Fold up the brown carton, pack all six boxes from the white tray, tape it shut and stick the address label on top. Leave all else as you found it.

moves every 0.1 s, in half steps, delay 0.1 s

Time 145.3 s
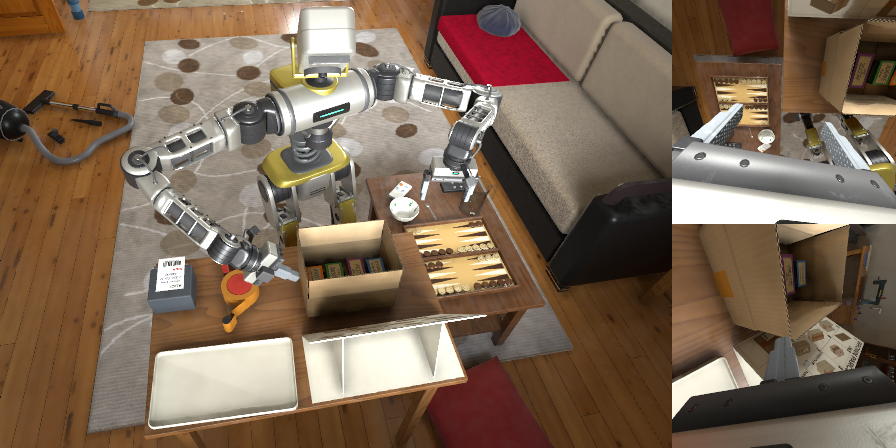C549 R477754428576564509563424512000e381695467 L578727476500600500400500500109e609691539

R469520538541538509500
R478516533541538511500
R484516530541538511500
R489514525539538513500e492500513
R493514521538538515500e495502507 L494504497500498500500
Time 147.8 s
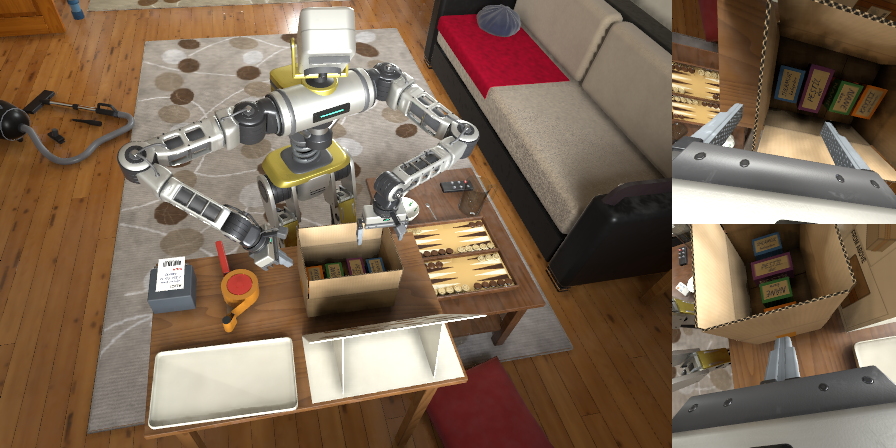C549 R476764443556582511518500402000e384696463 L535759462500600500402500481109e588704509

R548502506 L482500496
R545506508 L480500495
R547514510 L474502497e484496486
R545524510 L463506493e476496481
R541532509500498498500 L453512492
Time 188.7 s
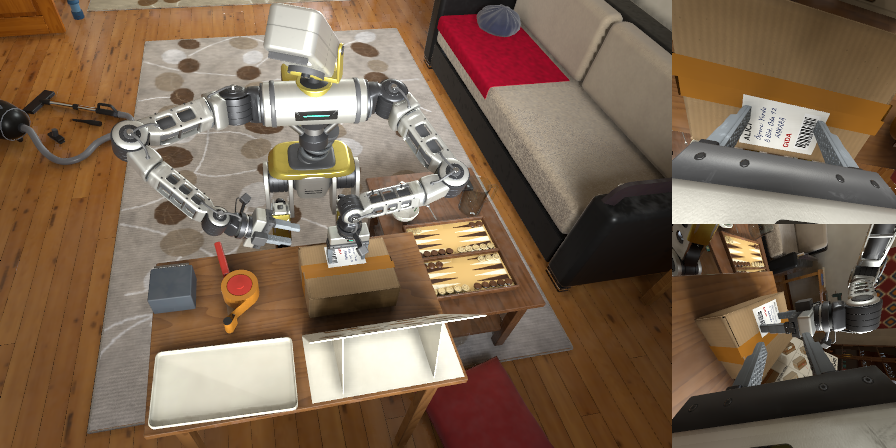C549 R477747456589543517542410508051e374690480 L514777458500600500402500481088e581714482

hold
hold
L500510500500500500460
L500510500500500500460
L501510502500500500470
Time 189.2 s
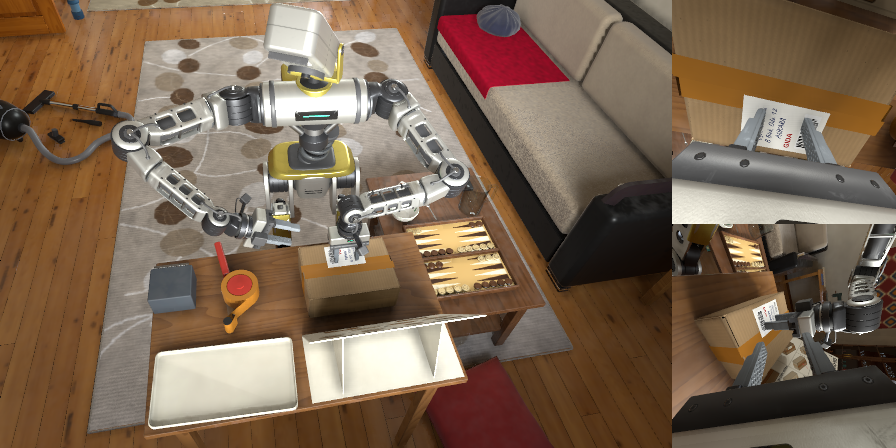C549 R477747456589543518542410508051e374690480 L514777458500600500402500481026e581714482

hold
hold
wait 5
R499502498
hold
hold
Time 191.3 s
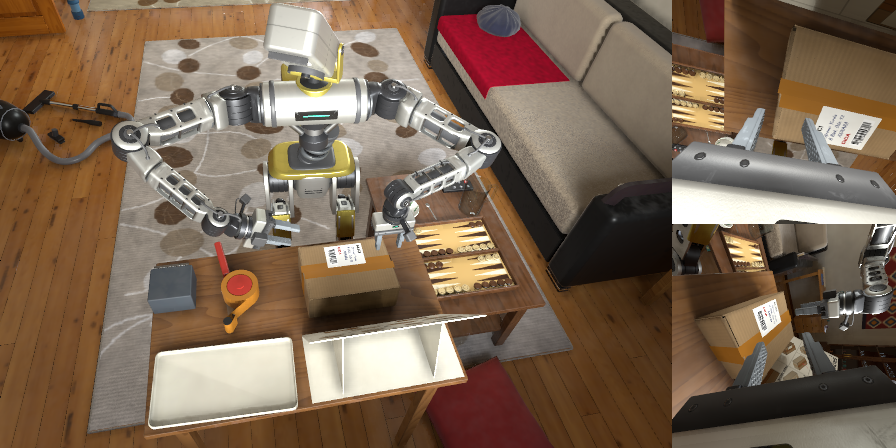C549 R477748455589543518542409508051e374690480 L551765464500600499402500481053e608703509

L586486512
L577488510
L552492509
L526496503
L508500500
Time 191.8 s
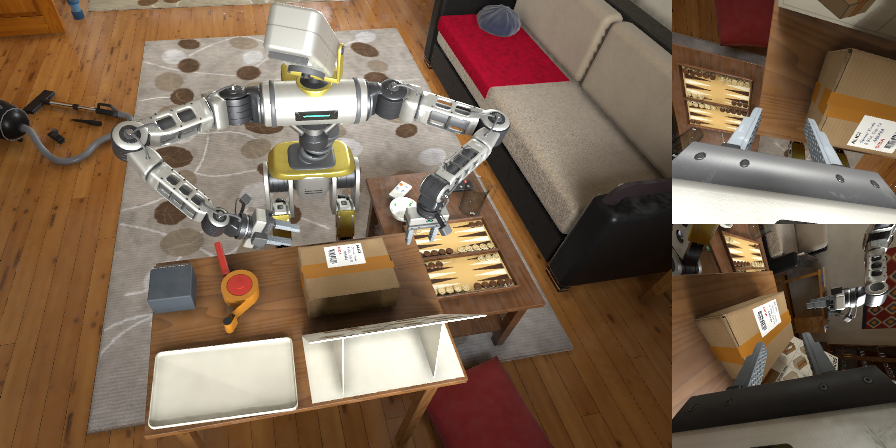C549 R477748455589543518542409508051e374690480 L568762466500600500402500481060e613700522

hold
hold
hold
hold
hold
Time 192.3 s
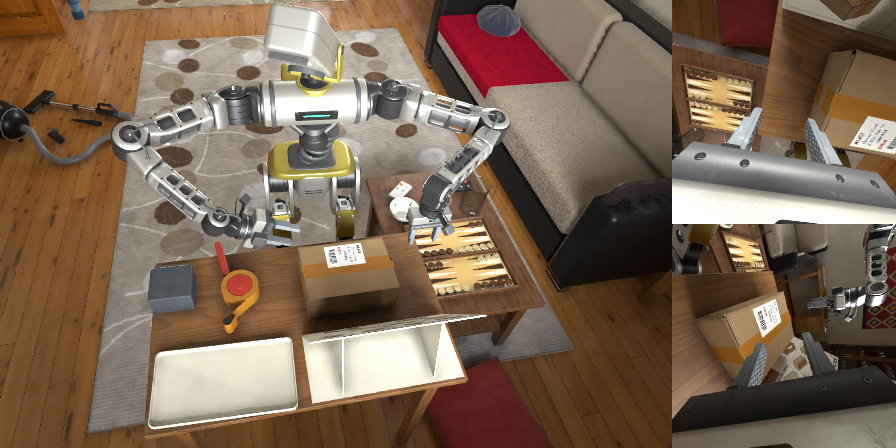C549 R477748455589543518542409508051e374690480 L568762466500600500402500481060e613700522

hold
hold
hold
hold
hold
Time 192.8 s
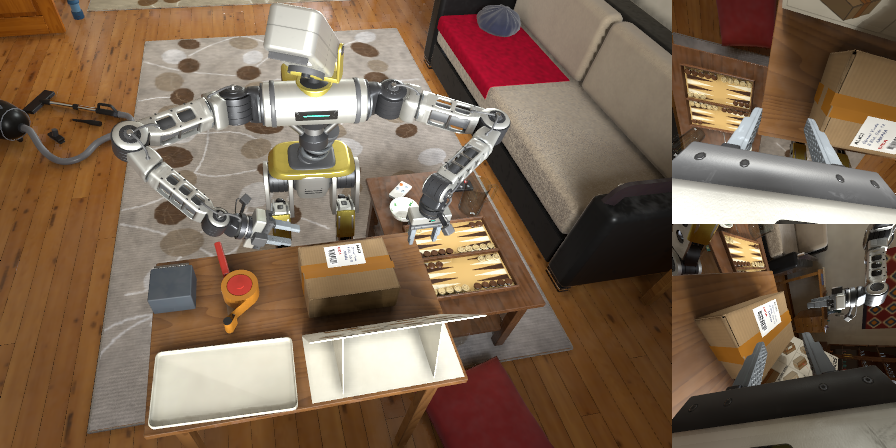C549 R477748455589543518542410508051e374690480 L568762466500600500402500481060e613700522

done
